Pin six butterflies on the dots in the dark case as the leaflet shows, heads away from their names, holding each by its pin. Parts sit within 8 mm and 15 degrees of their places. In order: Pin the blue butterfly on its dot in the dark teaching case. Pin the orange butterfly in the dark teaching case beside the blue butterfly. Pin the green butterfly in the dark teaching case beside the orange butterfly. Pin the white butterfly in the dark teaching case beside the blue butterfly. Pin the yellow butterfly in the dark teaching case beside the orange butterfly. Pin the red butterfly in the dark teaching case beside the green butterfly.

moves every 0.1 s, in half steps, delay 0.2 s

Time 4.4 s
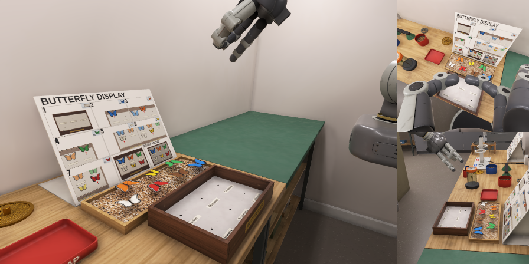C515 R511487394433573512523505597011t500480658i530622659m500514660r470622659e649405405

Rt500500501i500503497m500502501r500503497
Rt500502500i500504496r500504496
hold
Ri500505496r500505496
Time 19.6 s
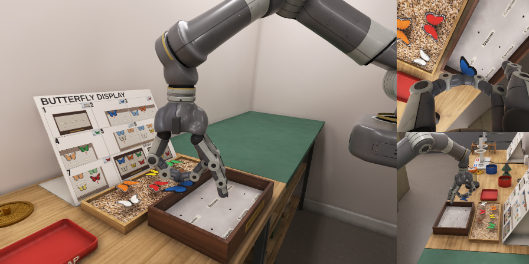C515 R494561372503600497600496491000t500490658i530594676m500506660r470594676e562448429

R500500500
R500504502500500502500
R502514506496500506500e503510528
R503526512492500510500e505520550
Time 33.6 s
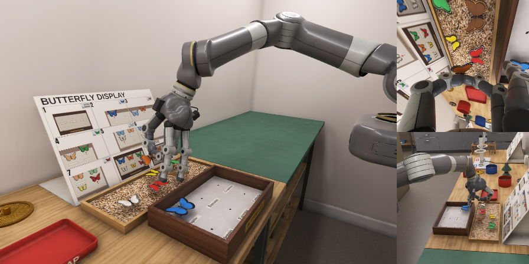C515 R474558402457590496565528429000t500490658i530595676m500507660r470594676e575465467

R559500515496516504500m500489494e537470512
R559500515496516502500e536472510
R561504515496518500500e534474508
R561506515496518498500e532476506
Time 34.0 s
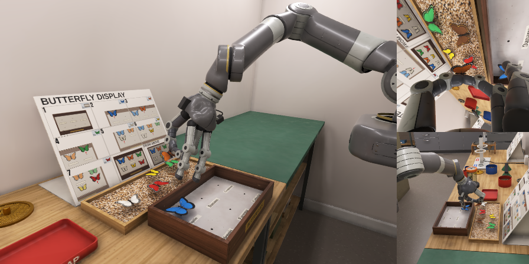C515 R488557405450587500552530420000t500490658i530595676m500507660r470594676e585457471

R561508515497518486500e522474497
R559508515495518472500e513472489
R555510515496518462500e499478484
R549510512496516456500e487490483
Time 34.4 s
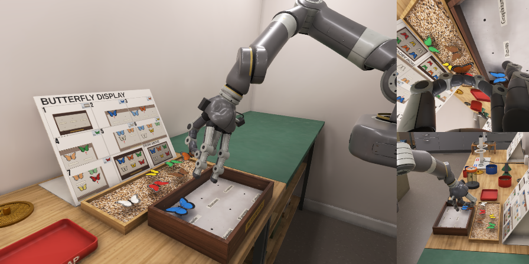C515 R501558409453588504542526413000t500490658i530595676m500507660r470594676e592451472

R542510510496514458500e479498483
R534510508498512462500e477504485
R526506503498508470500
R516502501499504478500
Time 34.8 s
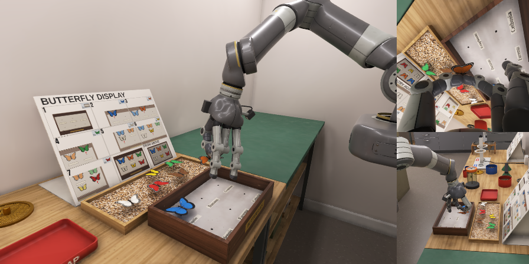C515 R513560412480598505536512407000t500490658i530595676m500507660r470594676e591448469

R508500500501502486500t500507496i500499500m500491495
Rt500506496m500492496
Rt500504498m500496498
Ri500501500r500501500
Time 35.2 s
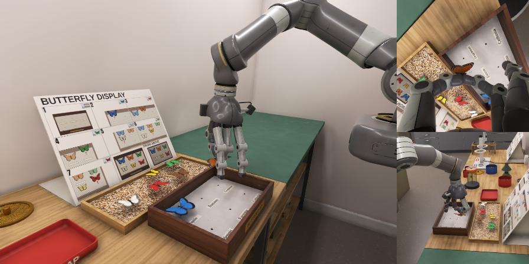C515 R518561412497600505533506406000t500490658i530595676m500507660r470594676e587449467

Rt500504497i500502499r500502499
R504510502496498508500i500503499r500502499
R510522508491494522500m500494496r500502499
R515534513488492531500t500504498e559524559
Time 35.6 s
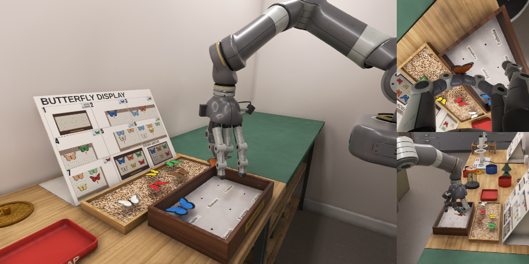C515 R518561412498600505533505406000t500490658i530595676m500507660r470595676e587449467

R518542509486492535500t500504498i500499500m500492496r500500501e561536563
R514546505489492529500t500505497i500498501m500491495r500499501e547540552
R510542502493494520500t500506497m500489494r500498501e526538535
R506534500495496512500t500506496e511532523
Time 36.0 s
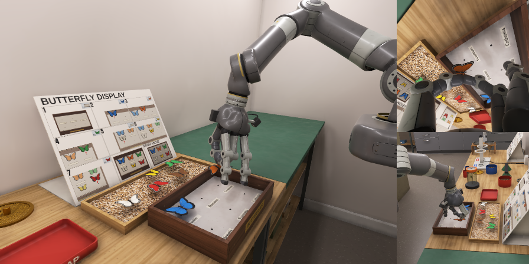C515 R520568414478597497537505407000t500490658i530597675m500508661r470597675e597454477

R502524500t500507496m500488493e501522512
R502518500e496514504
R500512500r500501500e496510502
R500508500i500501500
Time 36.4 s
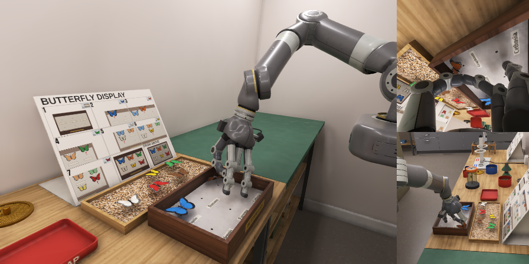C515 R521575414469595492539506408000t500490658i530595676m500508661r470595676e600461483

Rt500503498i500493503m500493496r500493503
Rt500501499i500499500m500497498r500499500
Rt500500499i500506497r500507496
Ri500511494r500513493
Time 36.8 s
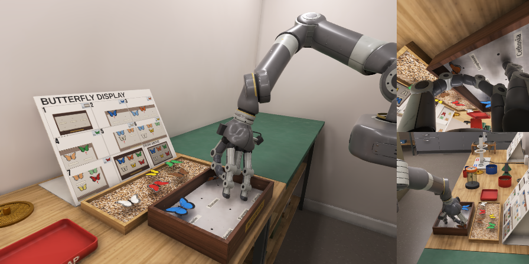C515 R521577414469595492539505408000t500490658i530595676m500508661r470595676e599462483

Ri500512494m500497498r500513493
R500502498i500509495r500509495
Rt500501499i500506497r500506497
Ri500504498r500504498
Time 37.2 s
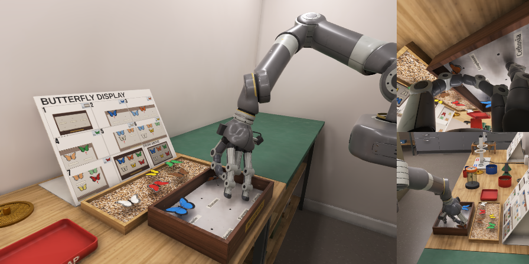C515 R521577414469595492539505408000t500489658i530603672m500508661r470603672e600462483

hold
Ri500501499m500498498
Rt500501499
hold
R500502500
hold
R500502500
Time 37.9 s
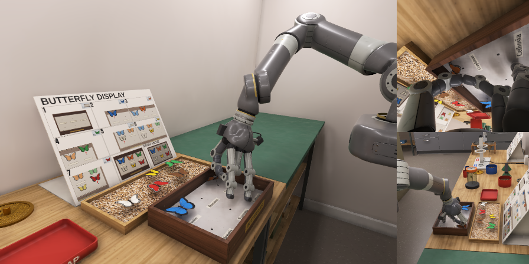C515 R521578414469595492539506408000t500489657i530610668m500509660r470610668e599462483

hold
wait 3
R500502502
hold
R500502500
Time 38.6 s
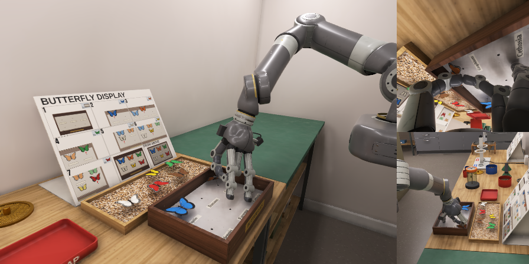C515 R521578414469595492539506408000t500489657i530610668m500509660r470610668e599462483

hold
Rt500500499
Rm500498499r500501499
R502498500t500498500i500504497m500501499r500504497
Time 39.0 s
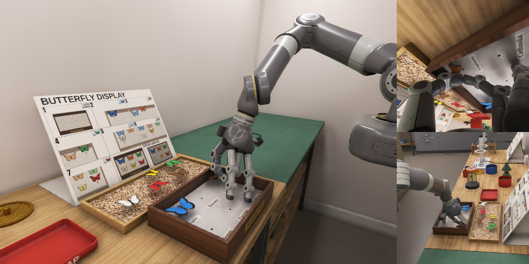C515 R521579414469595492539506408000t500489657i530610668m500509660r470610668e599463483

Rt500495500i500510493m500506500r500510493
R500498500t500493501i500512491m500509501r500512491
Ri500510492m500507501r500511491
Ri500507495
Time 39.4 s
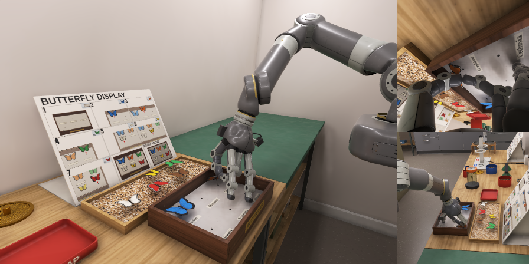C515 R521578414469595492539506408000t500487657i530613665m500510660r470614666e599462483

R500498500t500499500m500500499
R500494500
R500486500t500501500m500499500
R500478500
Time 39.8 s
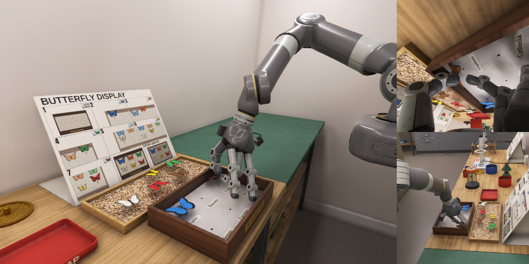C515 R521578414469595492539506408012t500482658i530624657m500517660r470624657e599462483

R498472500500500498500e506482492
R488470495502500490500m500499500e487478481
R476470491505500480500t500501500e462478468
R467468486505500474500e446480457
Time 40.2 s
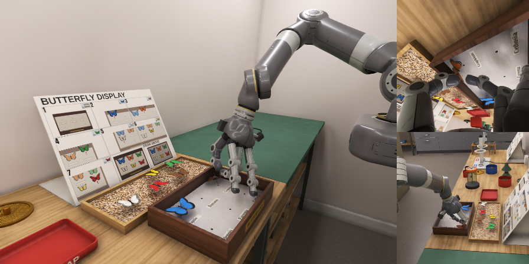C515 R521574414469595492539505408010t500482658i530625657m500516660r470624657e601459482

R467466484505500474500e442486455
R471470487505500476500e448492459
R477476489505500482500e458496466
R488486493502500490500
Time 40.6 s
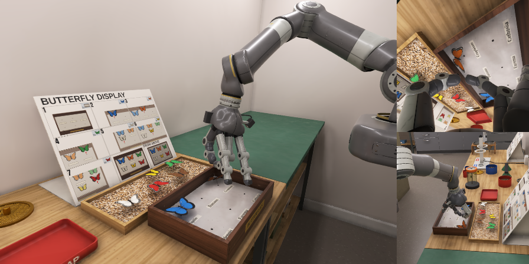C515 R515567412485599496540502408009t500483658i530625657m500515660r470625657e591455474

hold
R500500502
hold
hold
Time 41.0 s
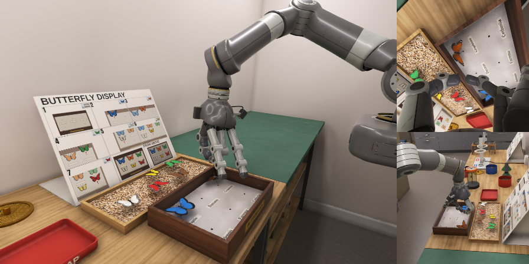C515 R512563410494600498540501409009t500483658i530625657m500515660r470625657e586454470

hold
Rt500503504m500497501
hold
Rt500503504m500497501
Rt500503504m500497501
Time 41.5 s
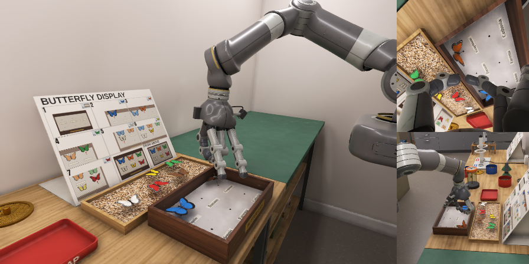C515 R512564411494600498540501408007t500484659i530625657m500514661r470625657e586454470

Rt500503503m500497501
Rt500503503m500497501
Rt500504502m500497501
Rt500505502m500497501
